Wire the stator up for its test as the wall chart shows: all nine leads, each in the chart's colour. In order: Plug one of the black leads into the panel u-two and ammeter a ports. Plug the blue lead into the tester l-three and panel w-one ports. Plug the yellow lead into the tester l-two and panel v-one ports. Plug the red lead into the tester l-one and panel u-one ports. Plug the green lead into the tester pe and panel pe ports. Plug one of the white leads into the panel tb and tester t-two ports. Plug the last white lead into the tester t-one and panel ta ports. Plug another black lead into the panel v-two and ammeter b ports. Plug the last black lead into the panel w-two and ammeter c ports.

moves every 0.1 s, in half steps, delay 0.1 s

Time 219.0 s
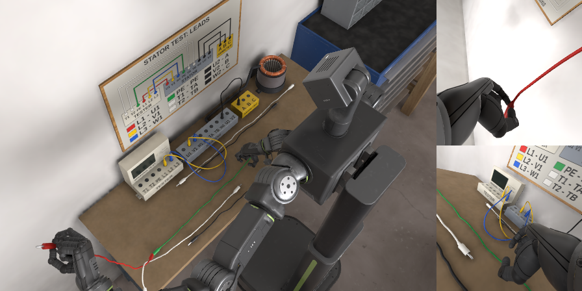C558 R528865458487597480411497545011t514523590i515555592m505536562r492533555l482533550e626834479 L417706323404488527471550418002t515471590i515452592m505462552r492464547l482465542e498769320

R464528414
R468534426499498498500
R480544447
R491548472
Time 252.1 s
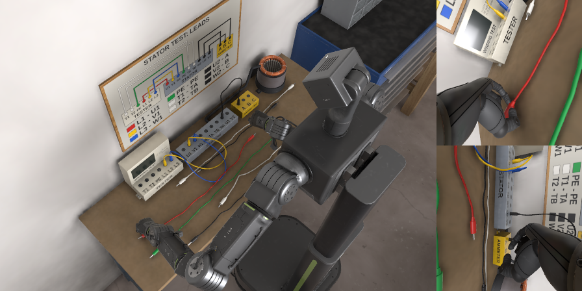C558 R544860505522572565405500532003t515528589i515551590m505537561r492534555l482533549e628836454 L435881393472595487543500410005t517473590i516449592m505462552r492464547l482465542e494793332

R470538470t500498501e473502501 L506480501486488521500t498504500r500503504l501502503
R473538475e478502517 L504484499482484529500m500500505r500501504l500501503
R481538482t500499500e485502519 L504488499479482534500i499499500m500500505
R489540489e489502511 L504492499480480536500m500500505r500500502l500500501
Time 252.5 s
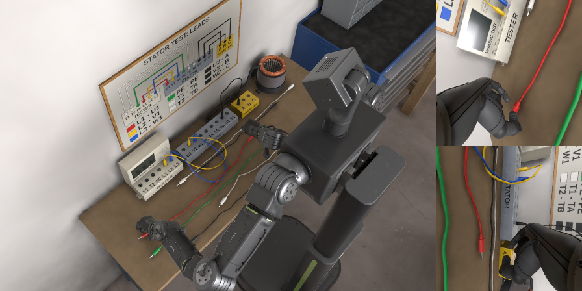C558 R537867500523572565405500533008t515525591i515554592m505537562r492534555l482533550e623837454 L435878392463590478548499412012t515478590i515444592m505463557r492466550l482467546e501799331

R495540494e493502518 L506494501478480537500r500500502l500500501
R498538497e496502528 L506496501479482534500l500500501
R502526499e500500526 L504496502486488524500r500500502l500500501
R503512500 Ll501500501
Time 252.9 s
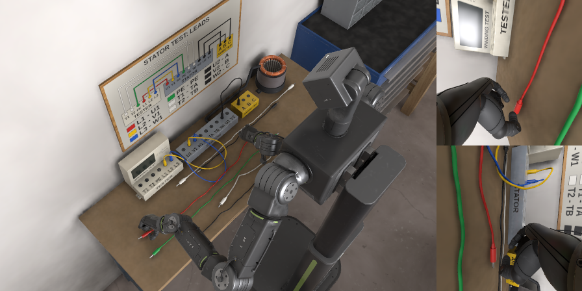C558 R535875498522572566405500532008t515525591i515554592m505537562r492534555l482533550e622837457 L435876392448577462558499419012t515478590i514443592m505463562r492466553l481467547e513813335

R503502500499500498500 Lr500500502l501500501
Ll500500501
L503498500498500501500l500500501
Ll500500501
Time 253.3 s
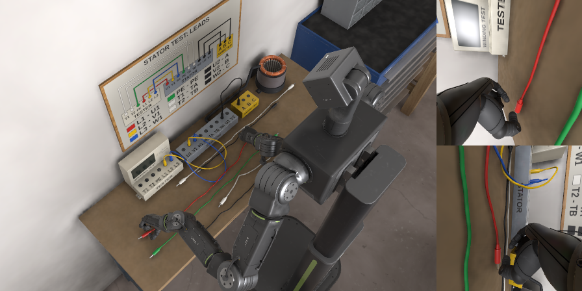C558 R535876499523572565405501532008t515525591i515554592m505537562r492534555l482533550e622837459 L435876392446573459561500420012t515478590i514443592m505463562r492466555l482467548e516816337

hold
R503502500 L501500502
R503514500 L501512502l500500501
R502526503 L501524504
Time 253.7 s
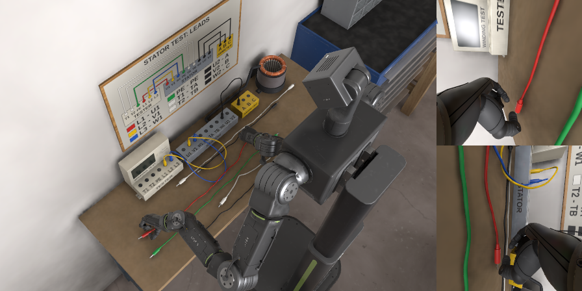C558 R535876499523572565405501532008t515525591i515554592m505537562r492534555l482533550e622837459 L435876392445573458561500420012t515478590i514443592m505463562r492466555l482467549e516816337

R502530503e497500510 L502530506
R502526503e499500516 L502526503l501501500
R503516500 L504516502
R503508500
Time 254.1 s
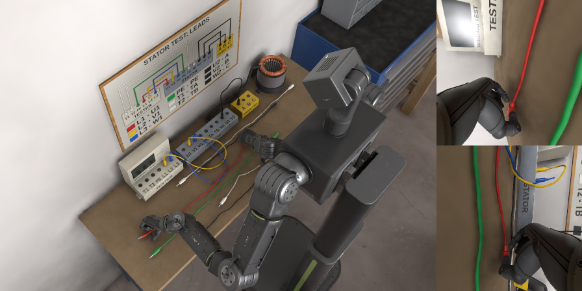C558 R535881499523572565405501532008t515525591i515554592m505537562r492534555l482533550e621837460 L434881392446573458561499420012t515478590i514443592m505463562r492466555l482467550e516819340

L504502499
hold
R503502500 Lt500500501
Rt500502500i500497500 Lt500498501i500503500
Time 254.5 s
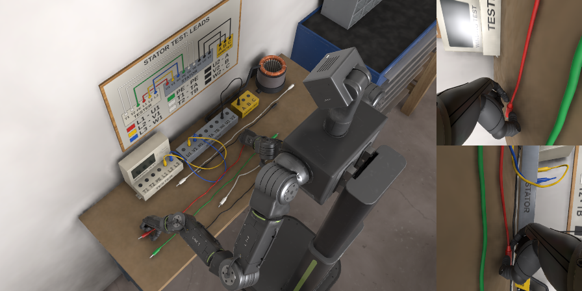C558 R535882499523572565405501532008t514525590i515554592m505537562r492534555l482533550e621837461 L435882393445573458561500420012t514478590i514443592m505463562r492466555l482468550e517819340

R503498500t500505500i500495500 L503498500t500496500i500505500
R503496500 L502494499i501505500
R503496500t500503500i501494500 Lt501497500i501506500
R503494500t501501498i501496497 L502494499i501505500
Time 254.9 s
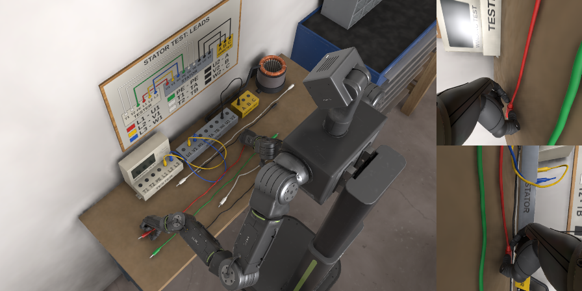C558 R535882499523572565405501532004t514528590i515552592m505537562r492534555l482533550e621837461 L435881393445573458561500420009t514476590i514445592m505463562r492466555l482468550e517819340

R503488500t502511493i503488492m500500498r500500498l500500498 L503486500t500498500i500505500
R503480500t503520487i504482486m500500497 L504478502t500498500i501505500
R500472497t503522485i503481486r500500497l501500498 L506468505t500498500i501505500
R498466494t504522485i501480486m500500497l501501498 L509464505t500497500i501505499
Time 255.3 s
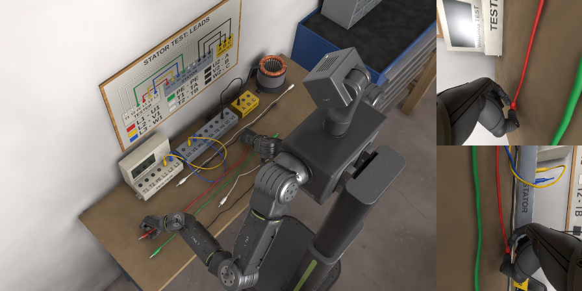C558 R535880499523572565405501532001t514529590i519548591m505537560r492534554l482533549e622837461 L435880392446573458561500420002t515473590i515452592m505463562r492466555l482468550e516818339

R498474494t505523485i503479485r500500498 L508474504t500496500i500505499
Rt505523484m500500497r500500498l500500498 L507486502t500496500
Rr500500498l500500498 Lt500496500
Lt500496500
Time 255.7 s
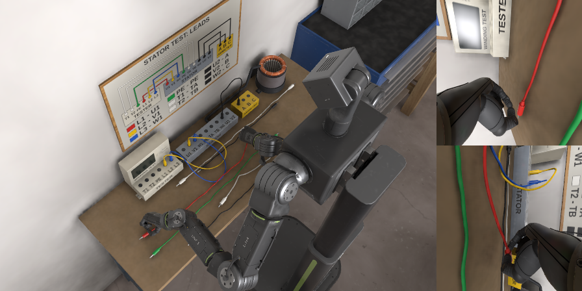C558 R535875498523572565405501532001t513529591i516549592m505537557r492534552l482534547e621837460 L436875393446573458561500420000t515469591i516457591m505463562r492466555l482468550e516816337

Rm500500498r500500498l500500498 Lt500495500
Lt501496497i501504497
Lt501498498i501503498m500500498r500500498l500500498
Rt506523482m500501498r500501498l500501499 L499502498t500499498i500502498l500500499
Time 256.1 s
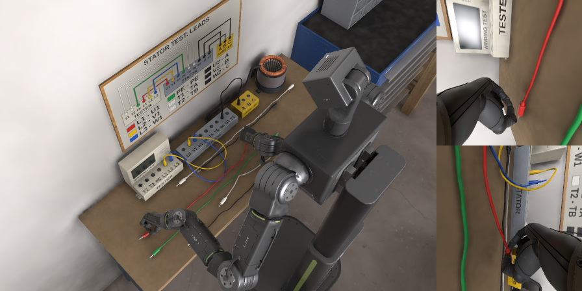C558 R535875498523572565405501532001t513529591i516549592m505537555r492534549l482534544e621837460 L436875393446573458561500420000t515466591i516457592m505463562r492466555l482468550e516816337

L495506494t500503500i500496500m500500499r500500499
L495506494t500507500i499490500m500500501r500500501l500500501
Lt500508500i499489501m500500502
Ll500500501
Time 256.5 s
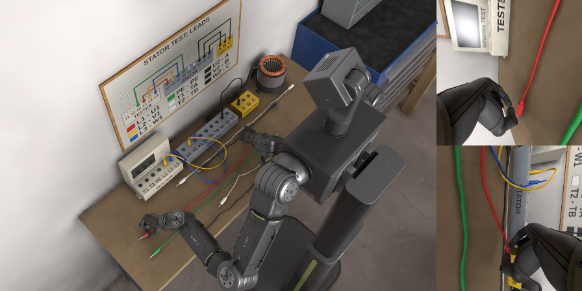C558 R535875498523572565405501532002t516529591i516549592m505538553r492535548l482535543e621837460 L435876392446573458561500420001t515471590i516451591m505463561r492466554l482467549e516816337

Lr500500501
hold
hold
hold
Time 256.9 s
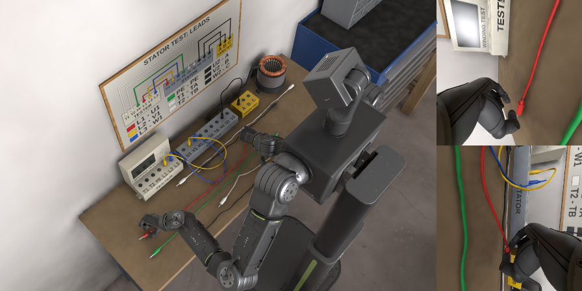C558 R535875498523572565405501532002t516529591i516548592m505538553r492535548l482535543e621837460 L434876392445573458561500420008t515475590i515446592m505463562r492466555l482467550e515816337

hold
hold
hold
L506512501
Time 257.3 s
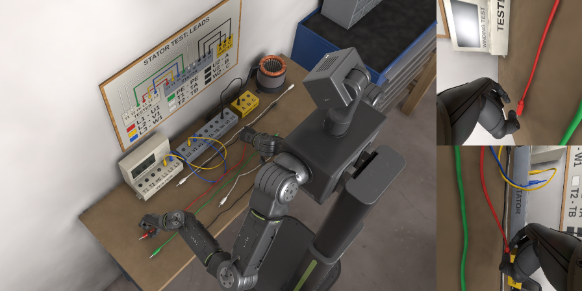C558 R535875498523572565405501532002t517529591i516548592m505538553r492535548l482535543e621837460 L434876392446573458561500420008t515475590i515446592m505463562r492466555l482467550e515816337

L507526499
L507532499
L507526499
L506516501
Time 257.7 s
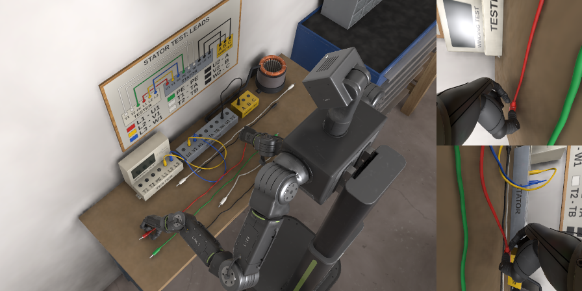C558 R535875498523572565405501532002t517529591i516548592m505538553r492535548l482535543e621837460 L435881392446573458561499420008t515475590i515446592m505463562r492466555l482467550e517818339

L503506500
hold
hold
L503498500t500498500i500503500
Rt501524481i504480485r500501499l500501499 L503494500t500495500i500505500
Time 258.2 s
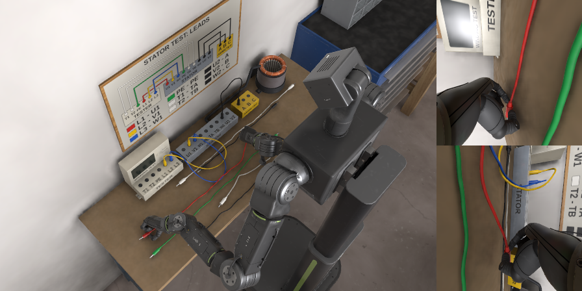C558 R535875498523572565405501532002t517529591i516548592m505538553r492535548l482535543e621837460 L435882392445573458561500420008t514475590i515446591m505463562r492466555l482467550e517819340

L503494500500500500500
L502492499i500505500
L503486500t500503500i500501500
L503478500t501494496i502509495m500500499r500500499l500500499
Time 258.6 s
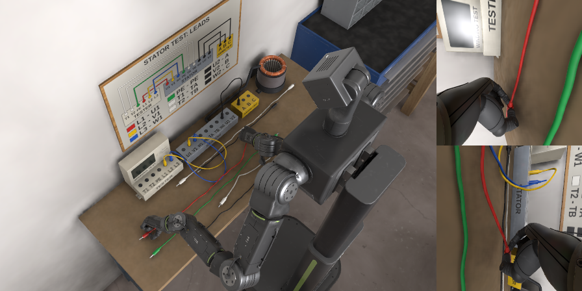C558 R534875498523572565405501532002t516529591i516549592m505538553r492536547l481535542e621837460 L435881392446573458561500420002t514471590i515450592m505463562r492466555l482467550e517819339

L505470504t503484490i504516488m500500497r500500497l500500498
L508466507t504478486i505519485l501500498e491484485
L509474505m500500497l501499498
L505484504t503477484i505521484m500500497r500500498l501499498
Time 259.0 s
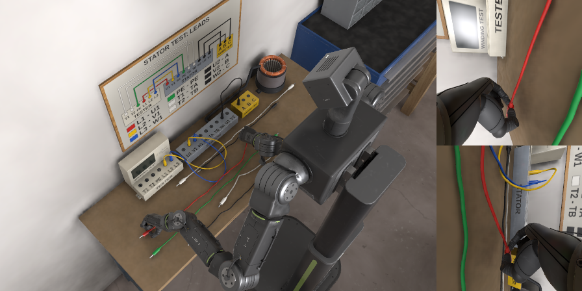C558 R535875498523572565405501532002t515529591i516549592m505538553r492536547l481535542e621837460 L436877393446573458561500420002t515472590i515452591m505463561r492466554l482467549e516817337

Lt503476484r500500498
Lm500500497r500500498l500500498
Lr500500498l500500498
hold
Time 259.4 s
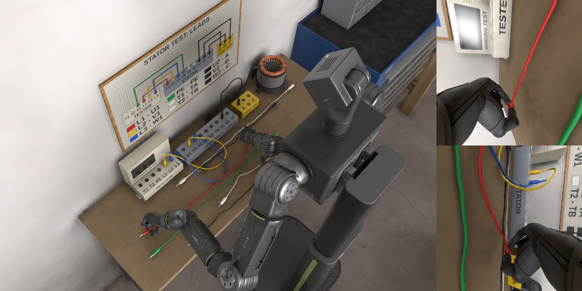C558 R535875498523572565405501532002t515529591i516549592m505538553r492536547l481535542e621837460 L436875393445573458561500420001t516471591i515452592m506463557r492466551l483467546e516816337

Lt502478484i505521484m500500498r500500498l500500498
Lt501480486i504519486m500500498r500499498
Lt501482488i504518488l500499499
Lt501483489i503516489m500499498
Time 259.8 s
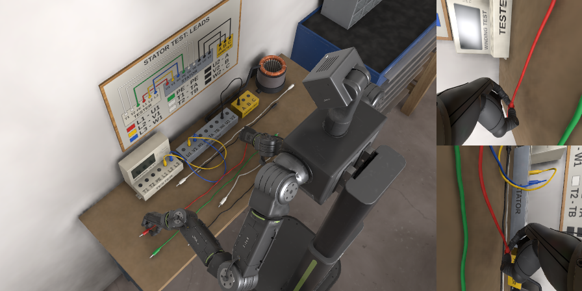C558 R535875498523572565405501532002t515529591i516549592m505538553r492536547l481535542e621837460 L436875393445573458561500420001t515471591i515452592m506463554r492466549l482467544e516816337

Lt501484489r499499499
Lt501485490i503515490l500499499
hold
Lr500499499
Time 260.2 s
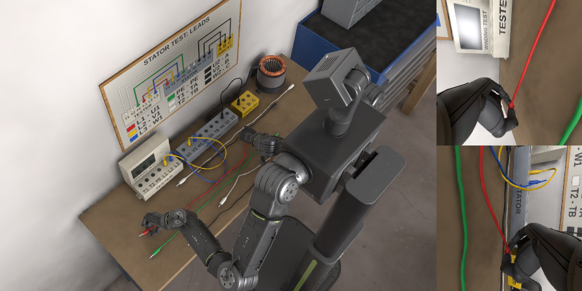C558 R535875498523572565405501532002t515529591i516549592m505538553r492536547l481535542e621837460 L436875393445573458561500420002t514471591i516451592m506462552r491465547l482465543e516816337

R503492500500498503500 L503494500503498500500t502486491i503514491
R499454498499490511500 L503470508513494497500
R498412497499480521500 L503442513524488494500
R498382497498472530500e548490539 L503422518531484494500
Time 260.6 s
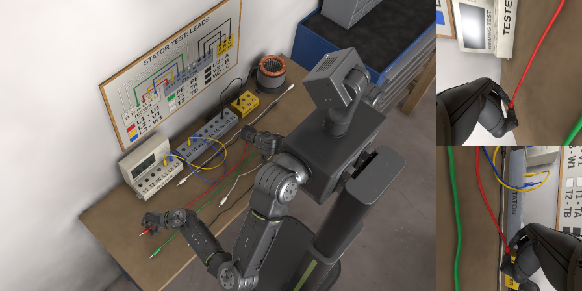C558 R534871498518573566404497529002t515529591i516549592m505538553r492536547l481535542e623837460 L436872394447575461562503422002t514471590i515452592m506462552r491464547l482465542e516816336

R496376495496470531500e547488547 L503418518534482494500
R493384491496468531500e538488549 L503418518534482494500
R488398481493468531500e529488544 L502420519532482493500
R481418469490468530500e522490538 L502422522532482493500
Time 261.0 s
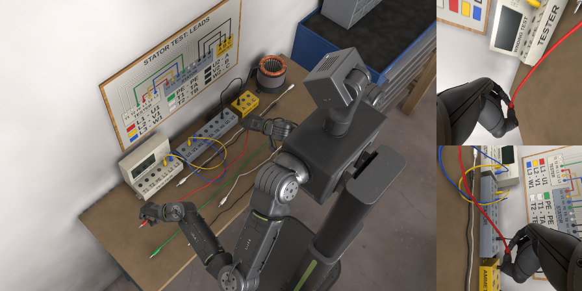C558 R532850496491576564403480511002t514529591i516549592m505538553r492536547l481535542e631835468 L437858397454584472571515431002t514471590i515452592m506462552r491464547l482465542e516813333

R475436461486468528500e514490535 L503426523532482493500
R472454454484468528500e509492531 L504434525532482493500
R468466449482468526500e506492528 L505444529532482493500t502486492
R464474444480468526500 L504452535534482492500
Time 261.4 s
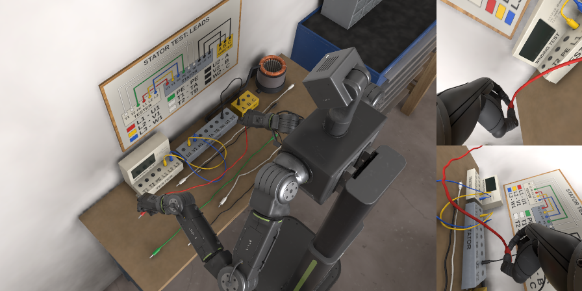C558 R526839489466577554407463495002t514529591i516549592m505538553r492536547l481535542e634834474 L437846402461591485579524444002t514471590i515452592m506462552r491464547l482465542e516813333

R462476444478468524500 L504460538534482492500
R456478443473472521500 L505466539534482492500
R452480444467476516500 L505470542531482491500
R447486448461480508500 L506474544533482490500
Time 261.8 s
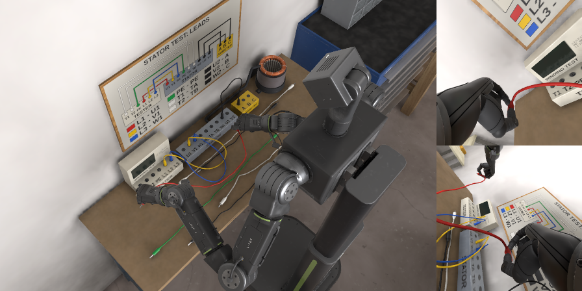C558 R518834478447577535415449485001t514530591i516549593m505538553r492536547l481535542e632833478 L438839409468595501586530459002t515471590i515452592m506462552r491464547l482465542e516818339

R445488452457484500500 L507476545533484490500
R446494456455490494500 L507478545533484490500
R448494462455494491500 L507478545533482490500
R449496464456496489500 L508482547533482490500
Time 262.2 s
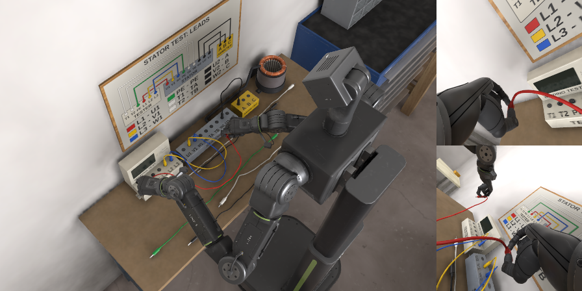C558 R507833469446583510416446492001t513530590i516549593m505538553r492536547l481535542e621834480 L439835418473595517592530475002t515471590i515452592m506462552r491464547l482465542e516823347

R450496465457496487500 L511484550533482490500
R450496468457496487500e433492519 L510486553533482490500e507528558
R448496472457496487500e433482541 L510488555533482490500
R444496483457496487500e431474551 L512494559531482488500
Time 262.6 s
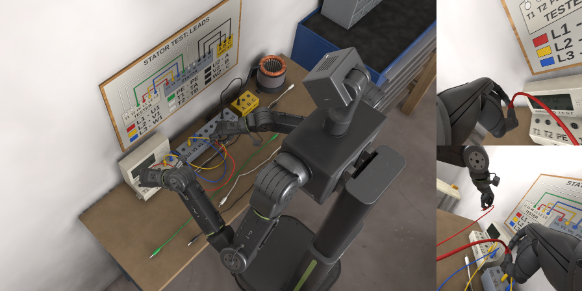C558 R499833462451587488413451502001t513530590i516549593m505538553r492536547l481535542e609834479 L440832427476592531596528490002t515471590i515452592m506462552r491464547l482465542e518829358

R441496495458498485500t507522481i505479483e431472541 L516498563531482488500
R434494513459498483500e425464548 L517500565531482488500
R428490528461500482500e421456548 L519504567533482487500
R423488547461502479500 L517508568533484487500e513512553
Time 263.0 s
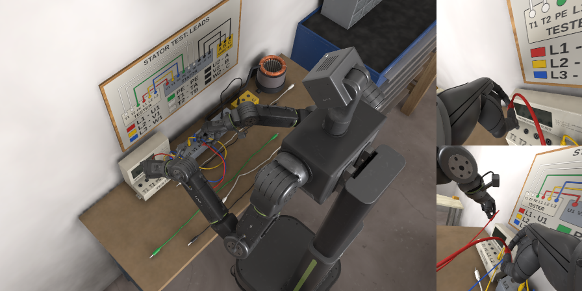C558 R486833461461584462408464513001t516530590i515549593m505538553r492536547l481535542e596829488 L442832440479585548598520508002t515471590i515452592m506462552r491464547l482465542e521833370

R418488561462502477500 L516516566533484487500e509506541
R422500566463502475500 L510530558530484487500e503502523
R430514559466504476500t500522482i505480485 L504548548529484488500e499500508
R448540548468506474500 L497560532524486489500e495498494
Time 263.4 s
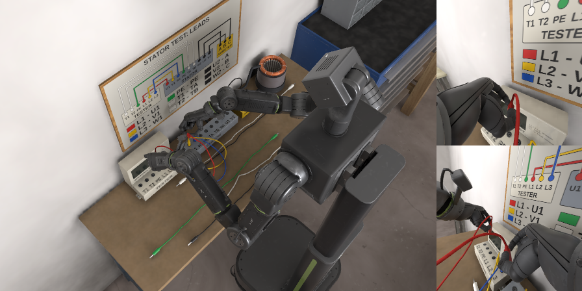C558 R472832470473578443404482521001t520530590i515548592m505538553r492536547l481535542e581820494 L444836452480576562597508521002t515471590i515452592m506462552r491464547l482465542e523835378

R466564534472506476500 L493568518519488493500e504500495
R483574521479504483500 L495566506514494495500e509502498
R494568512e480490487 L500558503e505500496
R501544504498502497500e491494495 L503536500502498499500e498498494
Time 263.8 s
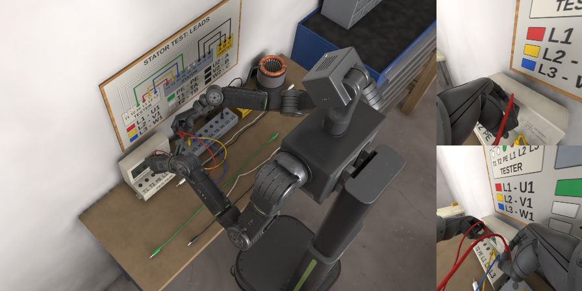C558 R466842475482570431403499524001t519530590i515549592m505538553r492536547l481535542e571814493 L443847456480569569596500527002t515471590i515452592m506462552r491464547l482465542e524835377

R502520503 Le495498496
hold
hold
hold
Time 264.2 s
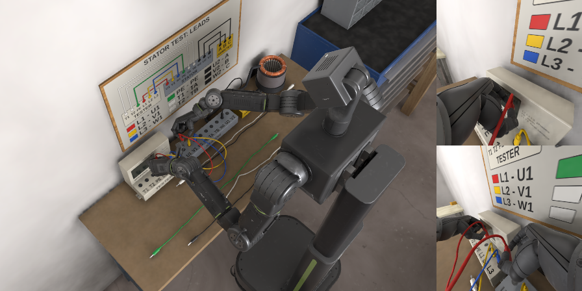C558 R465847476482569430403500525001t519530590i515549592m505538553r492536547l481535542e570814492 L443851456480569569596500528002t515471590i515452592m506462552r491464547l482465542e524835376

Rt499522483
hold
hold
hold
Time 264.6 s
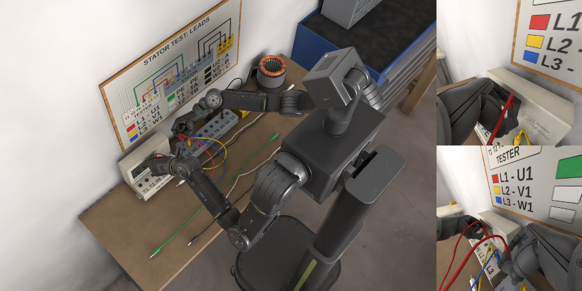C558 R465847476482570431403499525001t519530590i515549592m505538553r492536547l481535542e570814492 L443851456480569569596500528002t515471590i515452592m506462552r491464547l482465542e524835376

hold
hold
Rt498522482i505479484
hold
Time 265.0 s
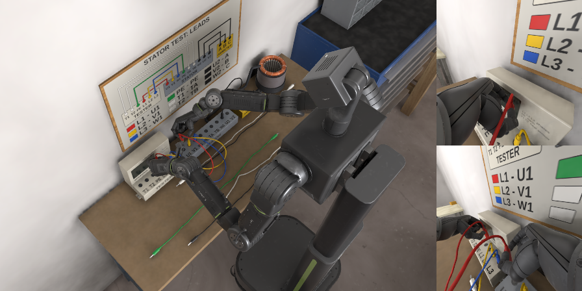C558 R465847476482570431403499525001t519530590i515549592m505538553r492536547l481535542e570814492 L443851456480569569596500528002t515471590i515452592m506462552r491464547l482465542e524835376

L503506498
L504522495
L504536489
L506544488
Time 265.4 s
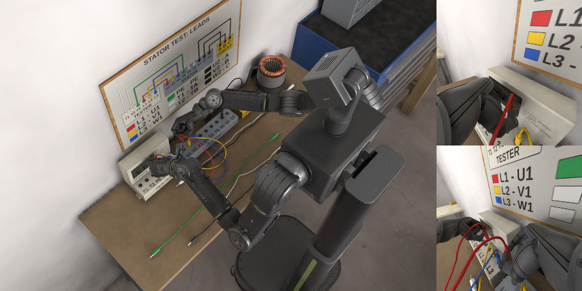C558 R465847476482570431403499525001t518530590i515549592m505538553r492536547l481535542e570814492 L443852456480569569596500528002t515471590i515452592m506462552r491464547l482465542e525835376

L506542488
L505534494
L502524499
L501520502
